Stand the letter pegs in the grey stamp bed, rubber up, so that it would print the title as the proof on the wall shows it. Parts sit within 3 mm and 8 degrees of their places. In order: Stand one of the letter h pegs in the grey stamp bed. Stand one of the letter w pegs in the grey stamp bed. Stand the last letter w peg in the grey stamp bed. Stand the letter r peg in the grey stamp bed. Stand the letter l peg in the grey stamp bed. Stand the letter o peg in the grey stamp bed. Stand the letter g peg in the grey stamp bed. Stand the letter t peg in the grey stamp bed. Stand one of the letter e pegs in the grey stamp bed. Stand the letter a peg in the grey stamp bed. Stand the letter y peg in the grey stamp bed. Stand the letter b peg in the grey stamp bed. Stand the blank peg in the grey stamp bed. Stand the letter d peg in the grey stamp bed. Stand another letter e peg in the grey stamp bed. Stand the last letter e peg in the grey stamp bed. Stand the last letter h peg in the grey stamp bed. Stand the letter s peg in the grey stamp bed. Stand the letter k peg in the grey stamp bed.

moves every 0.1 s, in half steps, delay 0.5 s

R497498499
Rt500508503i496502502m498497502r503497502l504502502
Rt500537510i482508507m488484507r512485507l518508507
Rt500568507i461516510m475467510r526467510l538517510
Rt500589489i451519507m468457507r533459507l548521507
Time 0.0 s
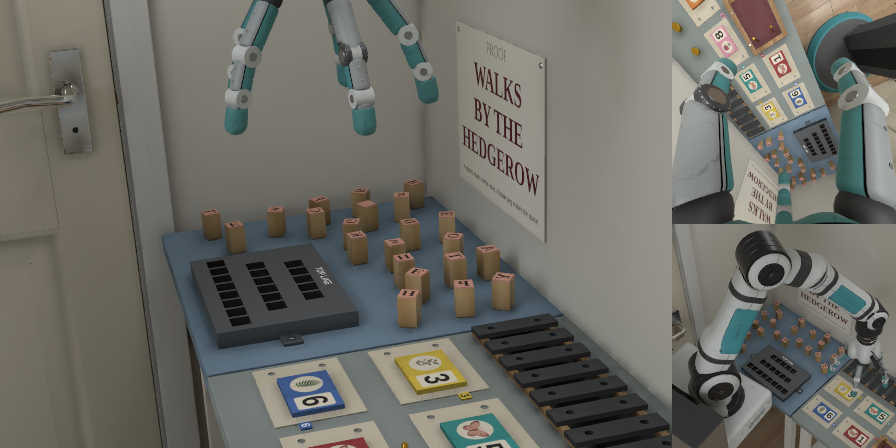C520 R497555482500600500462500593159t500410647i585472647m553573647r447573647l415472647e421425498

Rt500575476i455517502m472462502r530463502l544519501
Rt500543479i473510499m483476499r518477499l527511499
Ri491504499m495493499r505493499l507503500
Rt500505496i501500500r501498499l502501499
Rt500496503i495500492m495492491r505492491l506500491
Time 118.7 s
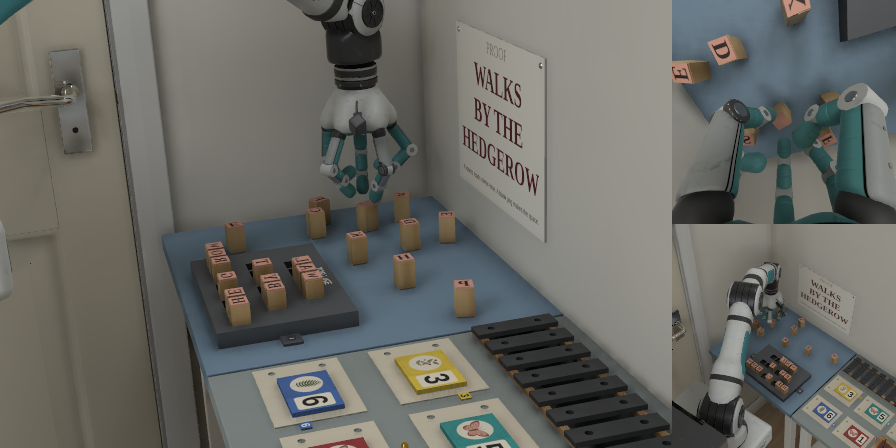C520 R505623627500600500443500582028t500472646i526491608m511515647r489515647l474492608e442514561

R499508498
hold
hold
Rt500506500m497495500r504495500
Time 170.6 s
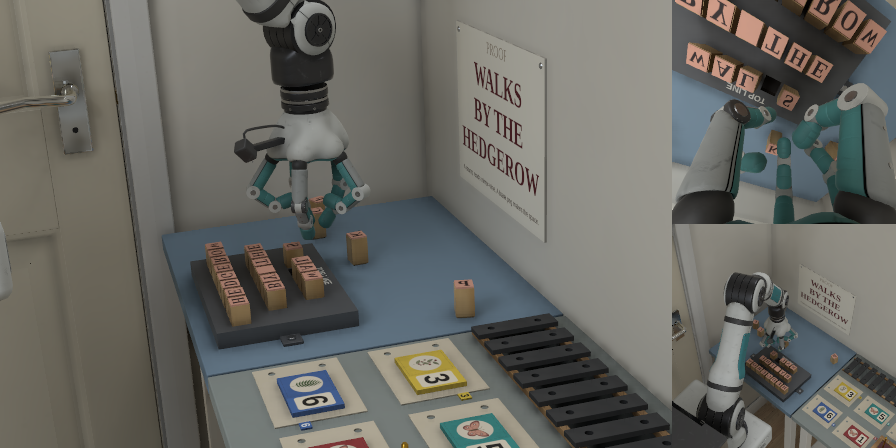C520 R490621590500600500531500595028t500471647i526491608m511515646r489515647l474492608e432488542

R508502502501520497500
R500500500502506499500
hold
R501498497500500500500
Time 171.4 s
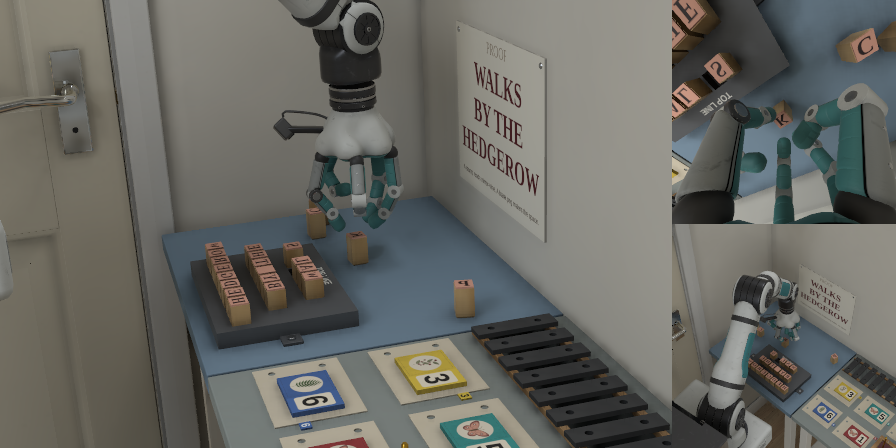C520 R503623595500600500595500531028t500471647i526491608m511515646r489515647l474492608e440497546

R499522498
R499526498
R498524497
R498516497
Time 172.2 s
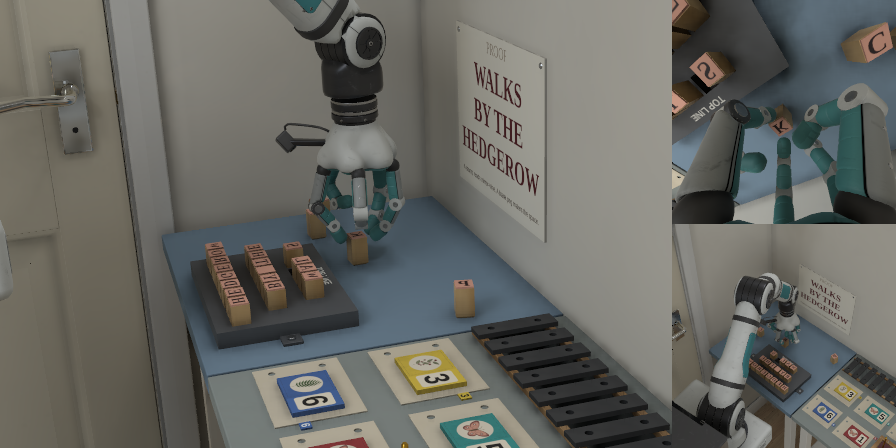C520 R504628595500600500595500531028t500471647i526491608m511515646r489515647l474492608e442500547

Rt500506500m495494500r504495500
hold
Rt500505500m497496500r503496500
Rt500503500m499498500
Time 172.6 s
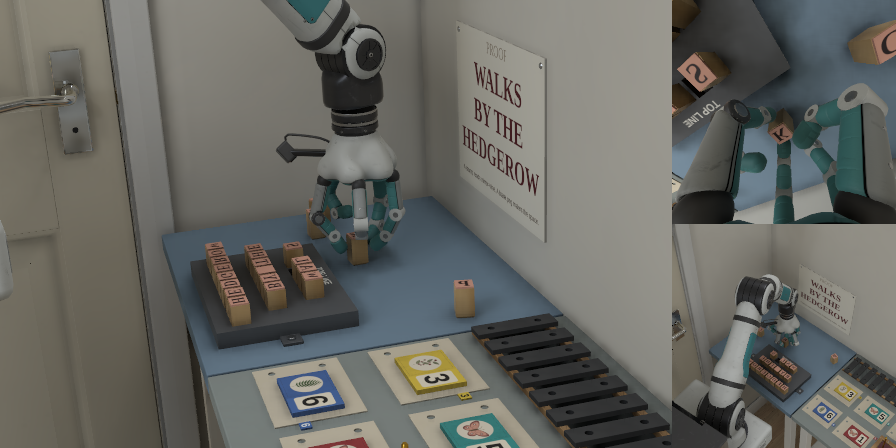C520 R504631595500600500595500531028t500471647i526491608m511515646r489515647l474492608e443501548

Rt500505499m498497499r502496499
Rt500506498m498495499r503495498
Rt500507497m497494498r503494497
Rt500508496m497493497r503493496
Rt500509495m497493496r504492495
Rt500510494m497493495
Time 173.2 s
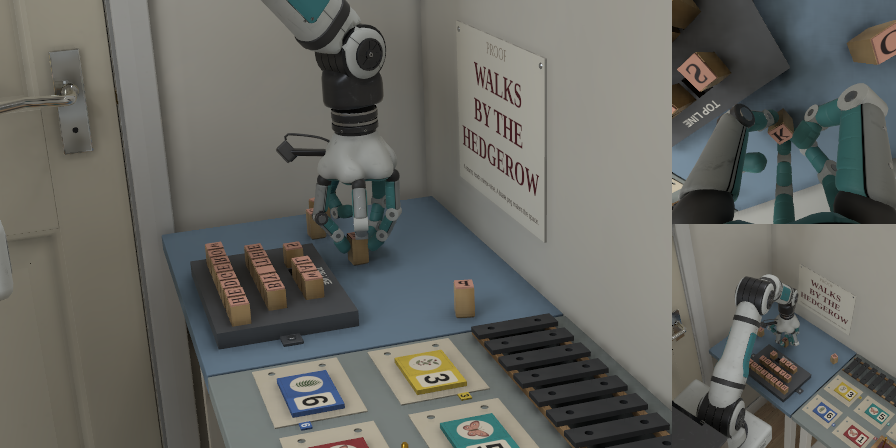C520 R504631595500600500595500531019t500476647i526491608m508511647r492511647l474492608e443501548

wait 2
R499482498
R495464496
R485440486
R469424472500502500500
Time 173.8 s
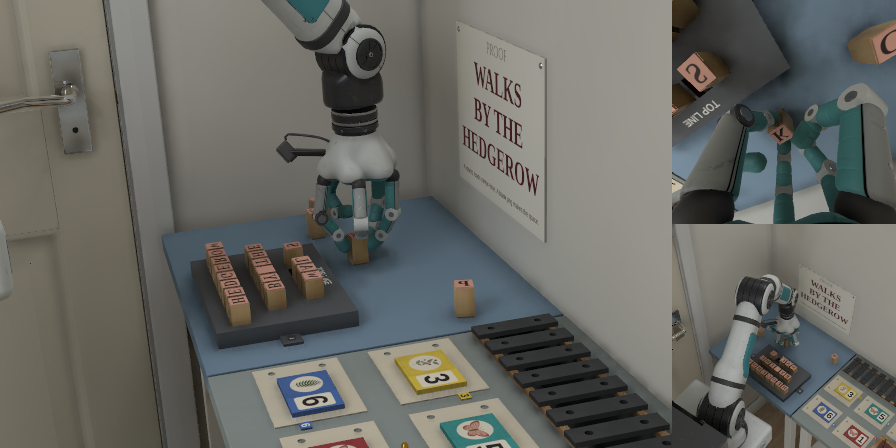C520 R504631595500600500595500531016t500477647i526491608m507510647r493510647l474492608e443501548

R443430446500506500500
R422454427501508502500
R427490431501508502500
R447518450498506501500
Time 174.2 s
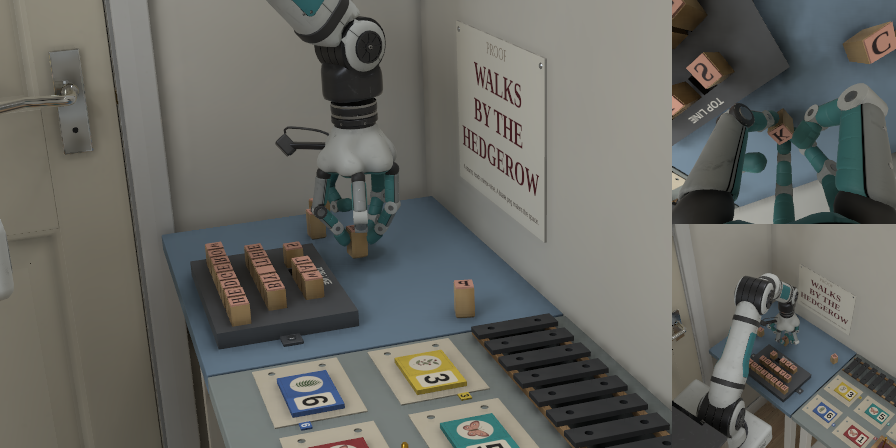C520 R503627595500600500595500531016t500477646i526491608m507510647r493510647l474492608e441499547

R472524472
R490516492
hold
hold
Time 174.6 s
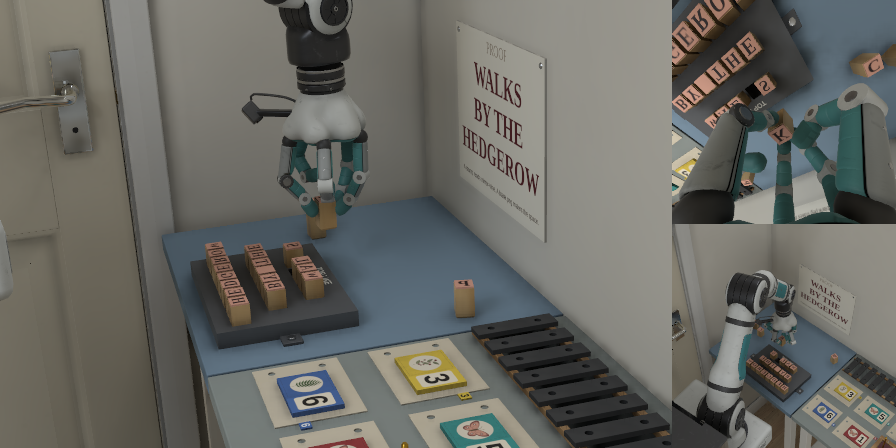C520 R492614585500600500596500527016t500477646i526491608m507510647r493510647l474492608e430484538

hold
R500498496
hold
R499504498501502497500
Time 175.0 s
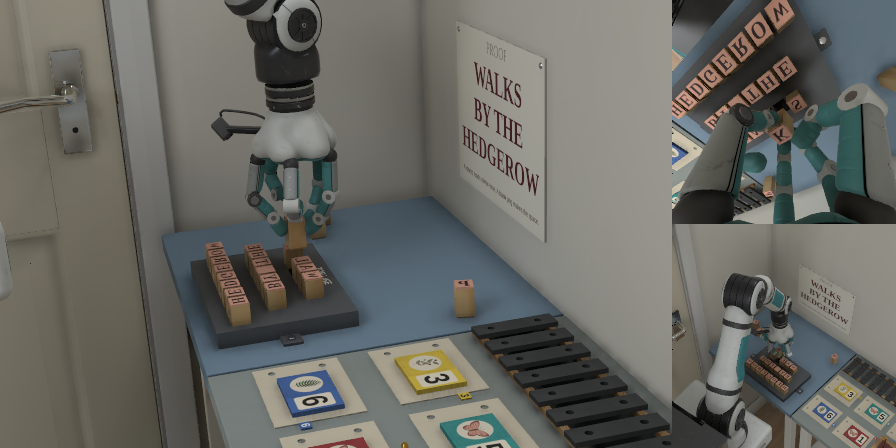C520 R484618578500600500597500525016t500477646i526491608m507510647r493510647l474492608e428482535

R499512498501504497500
R498520497
R498524497499502498500
R499526498
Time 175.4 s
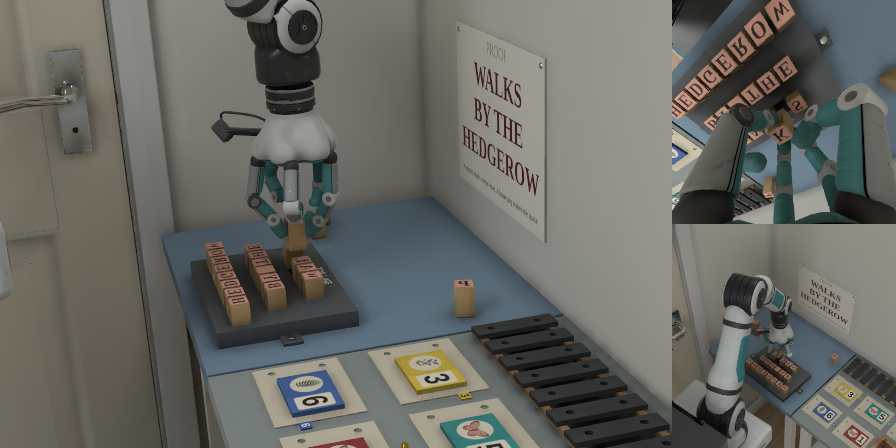C520 R484618578500600500597500525016t500477646i526491608m507510647r493510647l474492608e428482535

R499524498
R499520498
R499516498
R499514498
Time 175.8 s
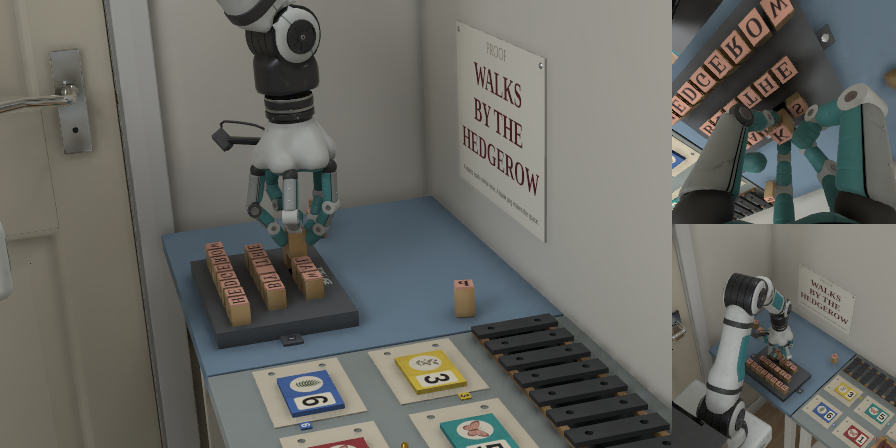C520 R484621578501600500597499523016t500477646i526491608m507510647r493510647l474492608e429483536

R498512497
hold
R499500498
hold
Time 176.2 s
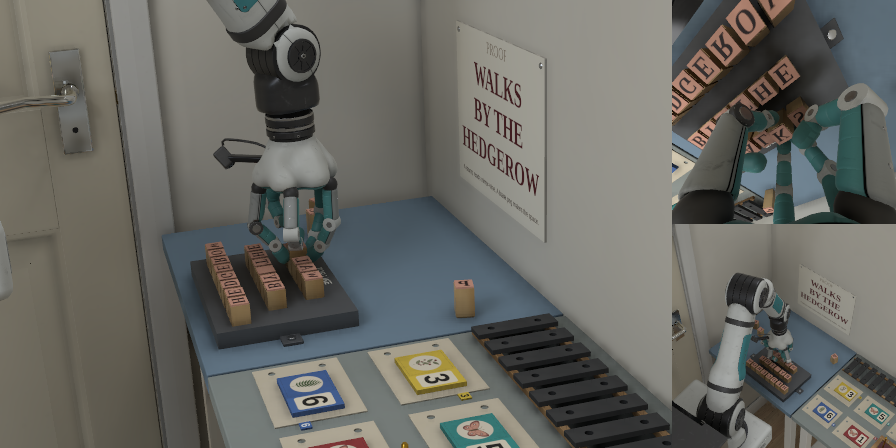C520 R484627578502600499597499523016t500477646i526491608m507510647r493510647l474492608e431486539

hold
Rt500494500m503504500r497504500
Rt500491500m504506500r496506500
Rt500489500m504506500r495506500
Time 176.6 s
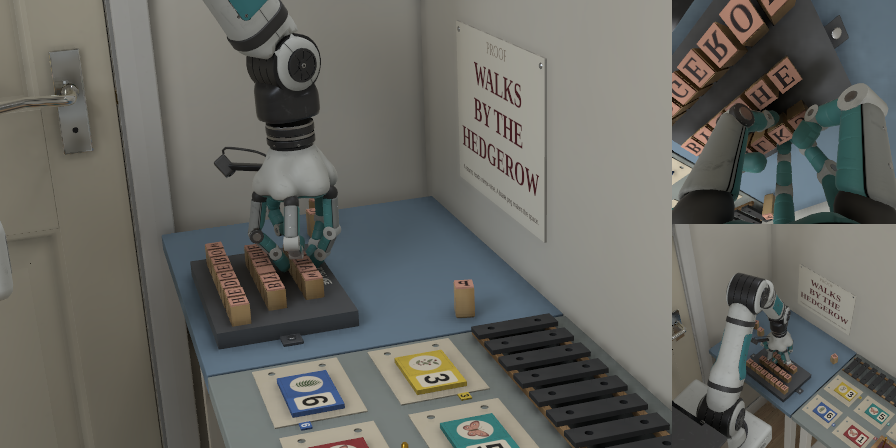C520 R484629578502600499597499523016t500477646i526491608m507510647r493510647l474492608e432487540

Rt500492500r497504501
Rt500496500m500500501r500500501
Rt500501501m499498500r502498500
Rt500506502
R498500497t500509502m499498500
Rt500510501
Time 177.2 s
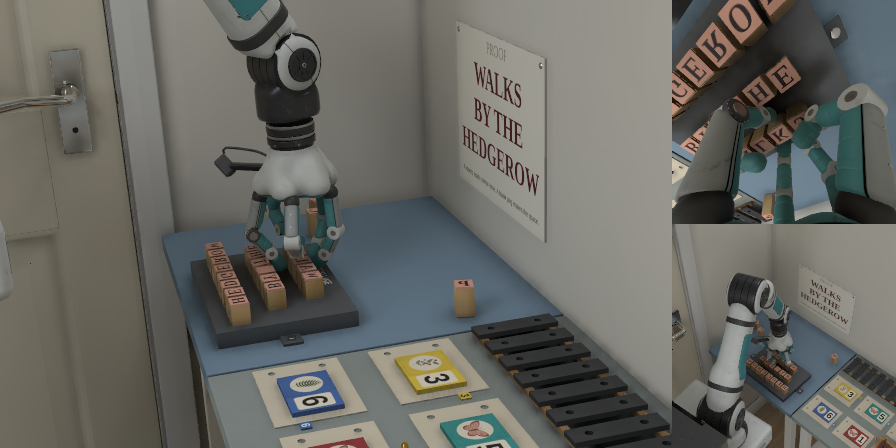C520 R484629578502600499597499523026t500471646i526491608m510513646r491514647l474492608e432487540

Rt500501500
Rt500495499
Rt500491497
Rt500494498
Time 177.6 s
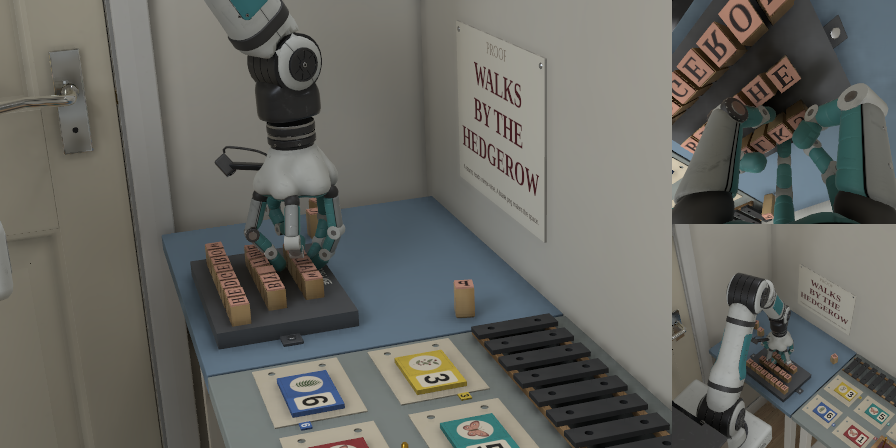C520 R484629578501600499597499523027t500471646i526491608m511514647r490514647l474492608e433487540

Rt500498500
R498490497t500501502
R498476497t500503503
R498450497t500503501m500501500r499500500
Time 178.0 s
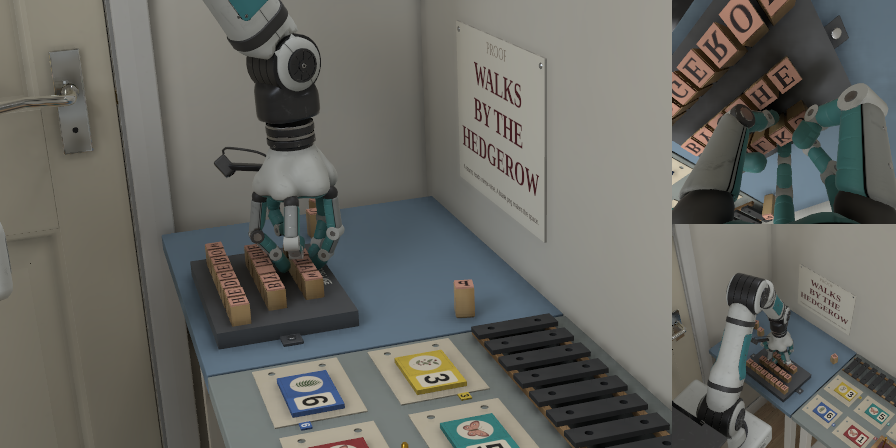C520 R484629578502600499597499523023t500475647i526491608m510513647r491514647l474492608e433487540

R495418496t500501500
R490396492t500499499m501501500
R479390484501500502500r499501500
R474404480502500503500t500499500
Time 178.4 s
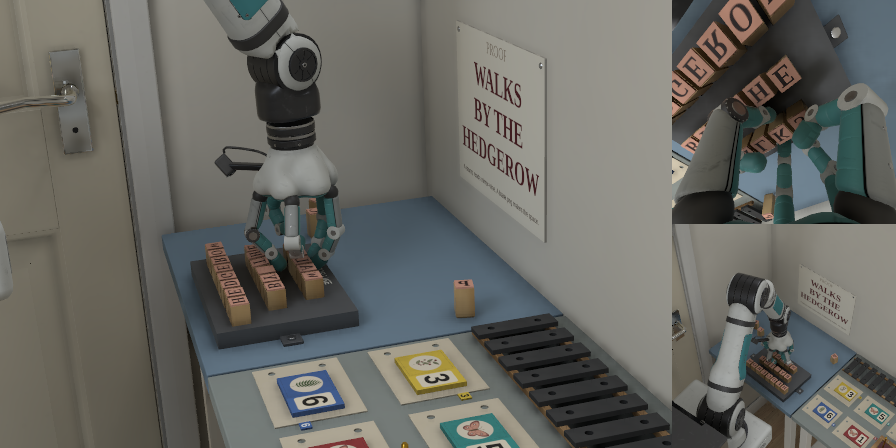C520 R484629578502600499597499523026t500471646i526491608m510513647r491514647l474492608e432487539

R481432483t500499500
R488462488
R495484496
hold
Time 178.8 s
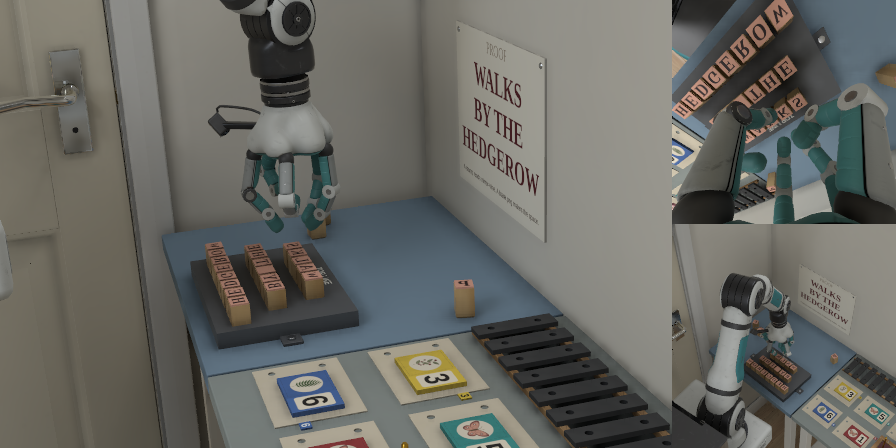C520 R484613578502600499597498523025t500473647i526491608m510514647r490514647l474492608e424479533

R501498497
hold
hold
hold
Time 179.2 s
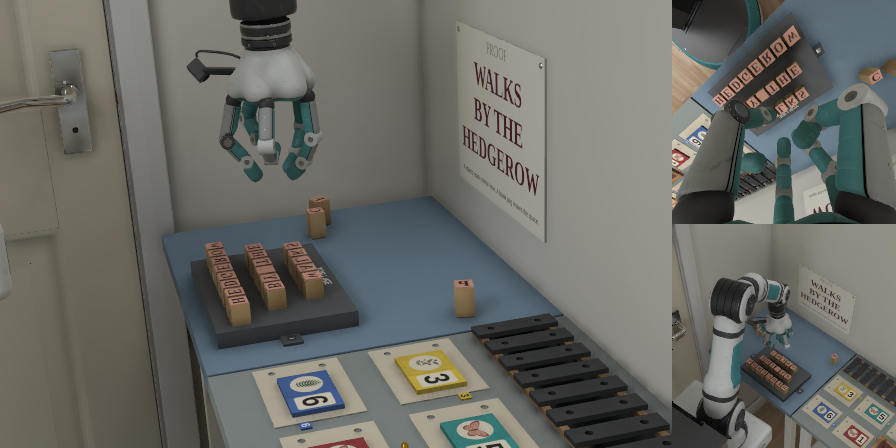C520 R479597574501600501597499523027t500472647i526491608m511514647r489515647l474492608e414473525

hold
hold
hold
hold
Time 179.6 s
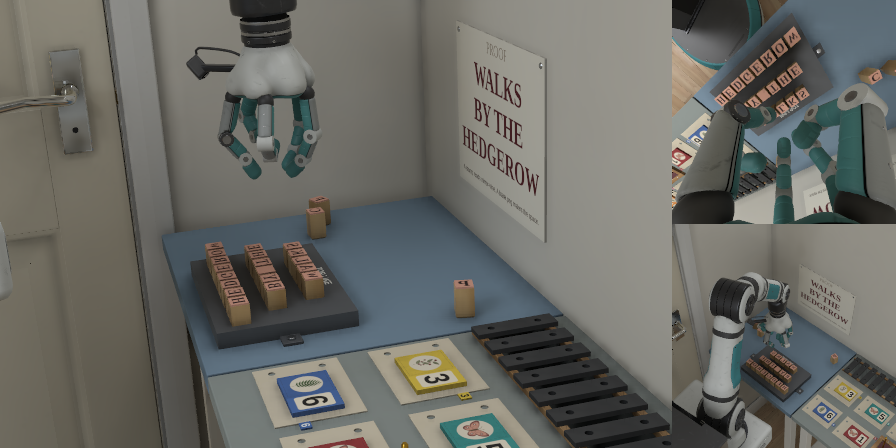C520 R479597574500600500597500523028t500472647i526491608m511514647r489515647l474492608e414473525

hold
hold
hold
hold
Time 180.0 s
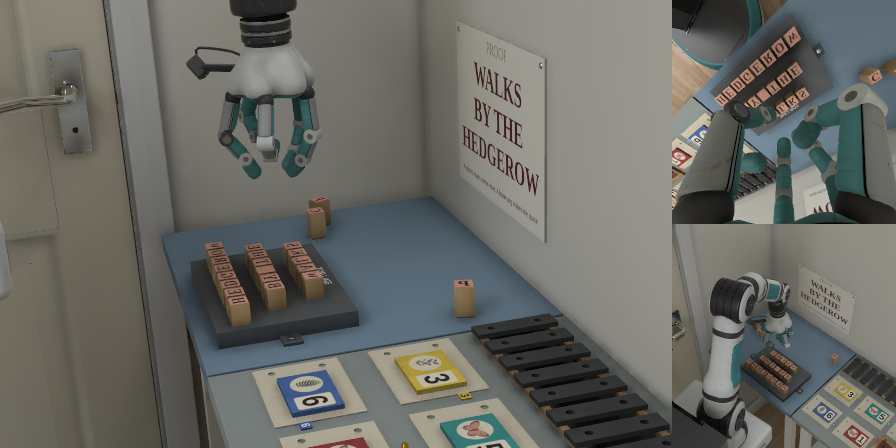C520 R479597574500600500597499523028t500472647i526491608m511514647r489515647l474492608e414473525

hold
hold
hold
hold
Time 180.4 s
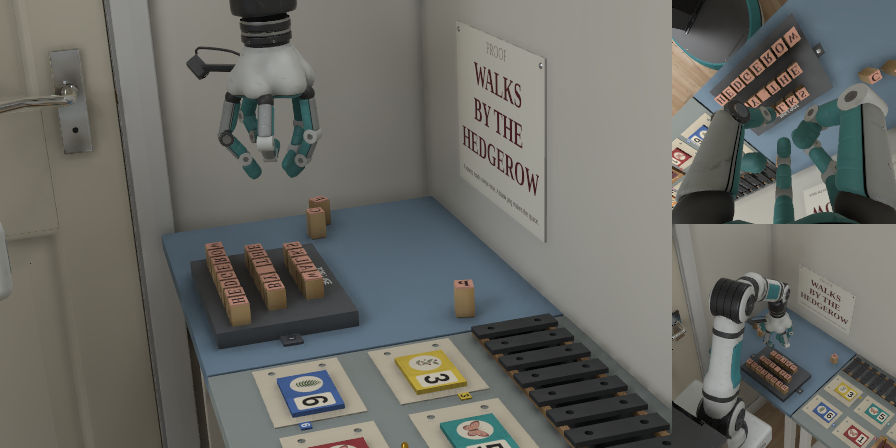C520 R479597574500600500597499523028t500472647i526491608m511514647r489515647l474492608e414473525

done
